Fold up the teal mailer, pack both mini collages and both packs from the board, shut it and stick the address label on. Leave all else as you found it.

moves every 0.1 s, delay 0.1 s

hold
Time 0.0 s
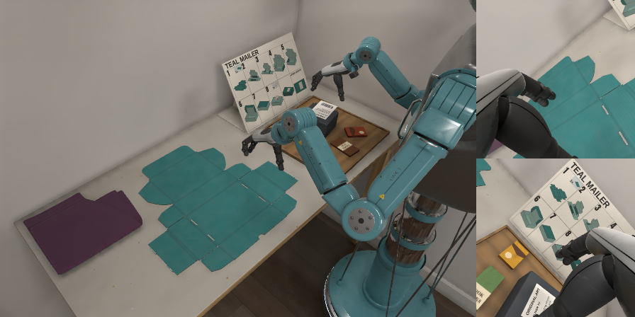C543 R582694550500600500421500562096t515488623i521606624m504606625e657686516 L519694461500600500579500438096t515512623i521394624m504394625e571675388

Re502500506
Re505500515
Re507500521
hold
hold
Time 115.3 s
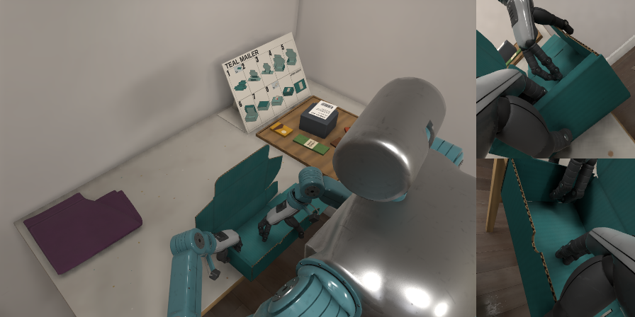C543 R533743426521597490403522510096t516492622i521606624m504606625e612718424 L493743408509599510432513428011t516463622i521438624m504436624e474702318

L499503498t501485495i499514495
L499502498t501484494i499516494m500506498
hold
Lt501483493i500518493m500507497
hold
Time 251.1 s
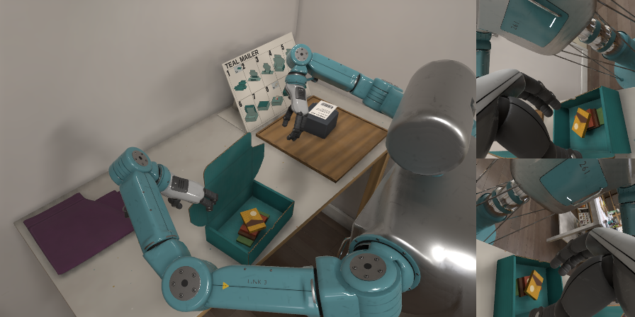C543 R534686485467593486528495404060t515509624i521584626m504584626e603660494 L470687413507592538401503512060t515491624i521416625m504416625e479658345

R453510494502490506500e451491481 L499512532e508495533
R457514491501496503500 L500506513501500501500
R474511492 L500501501
hold
hold
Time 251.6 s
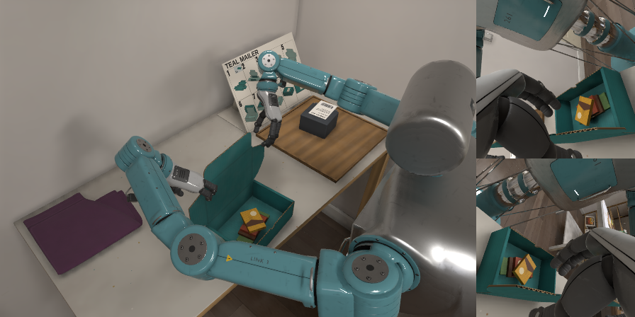C543 R517690482464592483538498407060t515509624i521584626m504584626e586657487 L470690421507592539401502514060t515491624i521416625m504416625e481656353

R500501501
hold
hold
hold
hold
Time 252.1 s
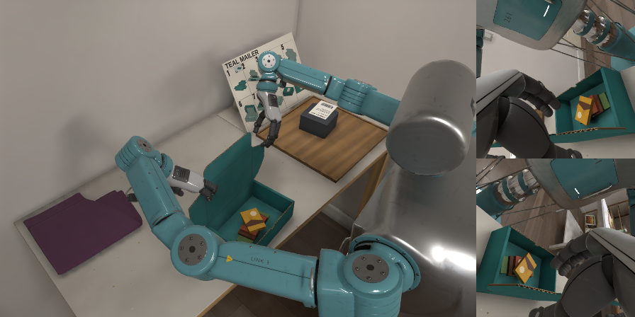C543 R517690482463592484537498407060t515509624i521584626m504584626e586657487 L470690421507592539401501514060t515491624i521416625m504416625e481656353

R500500501
hold
hold
hold
R501509500t500505500i500495500m500494500 L500509500t501494500i500505500m500505500
R501518499t500511500i500490500m500488500 L500519499t501488500i500511500m500511500
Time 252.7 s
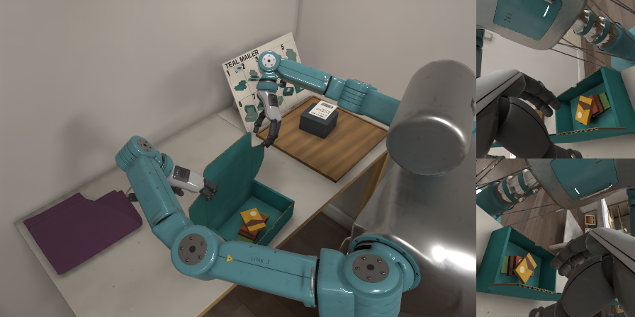C543 R517690482463592484537498407060t515509624i521584626m504584626e586657487 L470690421507592539401501514060t515491624i521416625m504416625e481656353

R500524500t500512500i500488500m500488500 L500525499t500488500i500512500m500512500
R500524500500499500500t500511500i500488500 L500524499t500489500i500512500m500511500
R500522499t500508500i500494500m500494500 L501522500t500492500i500506500m500505500
R500519499500502499500t500503500i500496500 L501518500499499500500t500498500i500504500m500504500
R501511499499511497500t500499500m500499500 L500511500498494498500i500501500m499500500
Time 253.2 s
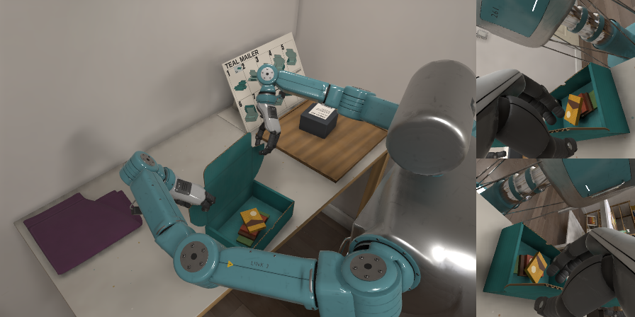C543 R517703482464592484537498407029t515525625i521569626m504568626e586663486 L470703421507592539401502514029t515475624i521432626m505431625e482663352

R503504498498519495500t500504499i500495499m500498499 L500504500496488497500t500497499i500504499m500502500
R503500498497521495500t500502500i500499500m500499500 L500500500495485496500t500498500i500501500m500501500
R501499499496518495500m500499500e515504507 L500499500495484495500t500497500i500502500
R500499500496517495500 L500500499496483495500t500493499i500504499m500502499
R500500500496515495500 L500500499496484495500t499500500i500499500m499500500e497503487
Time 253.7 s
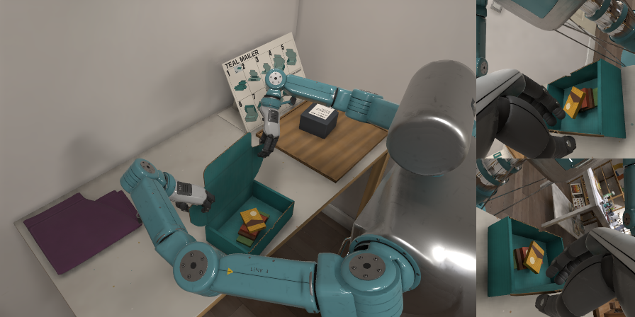C543 R518704482468594490504491400026t515526624i521567626m504567625e595667489 L470704421504594533401509488023t515472624i521435625m504433625e481666348

R501500500497510497500 L500499499498490496500t500502500m500499500
hold
L500500500500500500500
R499500500
hold
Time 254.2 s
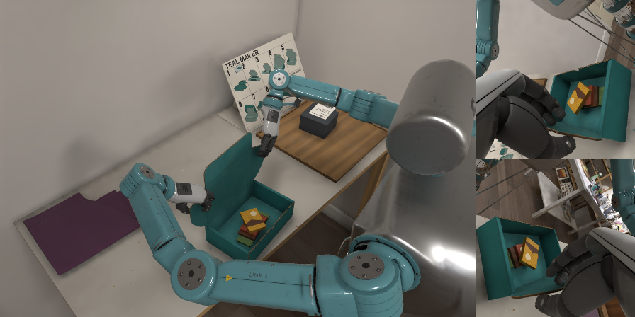C543 R519704482470595490495488401026t515526625i521567626m504567625e597667490 L470704421505595531403512479026t515474624i521433625m504432625e481666346

R501500498499502499500t500505500i500494500m500495500 L502500499499497499500t500496500i500505500m500504500
R504500495498507497500 L505500498497492497500
R506500493496511495500t500501500i500493500m500499500 L508500496496488496500t500499500i500505500m500504500
R506500492496512495500i500493499 L511500496496486495500t500502500i500505500m500499500
R505500491495513495500i500493499 L511500497497486494500i500505500
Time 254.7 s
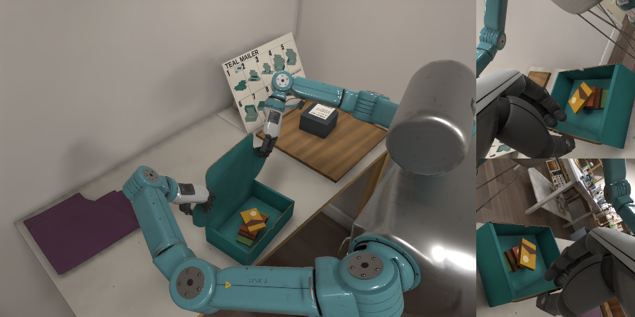C543 R521704479474596490482485403021t514527625i521559626m504565626e601669491 L473704419505596527408515464022t514474624i521439625m504435625e480668340

R503500490495513496500i500494500 L511500498497486494500i500505500
R502500490495512496500i500496500 L511500499497487494500i500505500
R502500490495512496500i500495500 L511500501497487494500i500505500
R501500489494512496500t503517496i499493497m500495498 L510500502498487494500i500506500
R499500489494512497500t504530490i499487493m500491497 L511500503498487494500t502490498i500504498m500502499e501503487
